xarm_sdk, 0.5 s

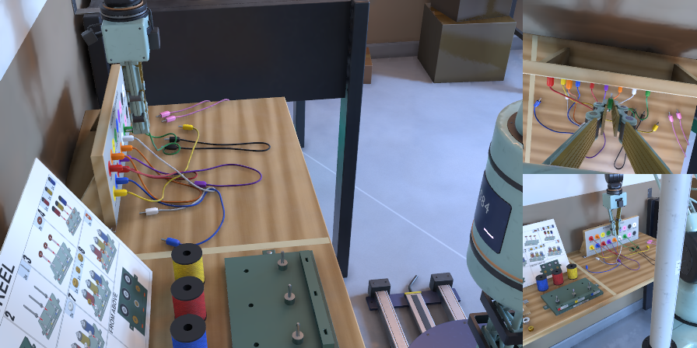R 819 -273 136, 0 -2 -100, 3 -100 2, 11. Base. Camera 649 901 766, -6 -83 -56, -100 9 -2
arm.set_servo_cartesian([819.4, -273.1, 136.0, 179.0, -0.2, 1.5])
arm.set_gripper_position(53)
base.move(0.0, 0.0, 0.0)

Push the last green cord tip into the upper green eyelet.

arm.set_servo_cartesian([840.5, -257.3, 134.7, 179.7, 0.0, 1.3])
arm.set_gripper_position(1)
base.move(0.0, 0.1, 0.0)
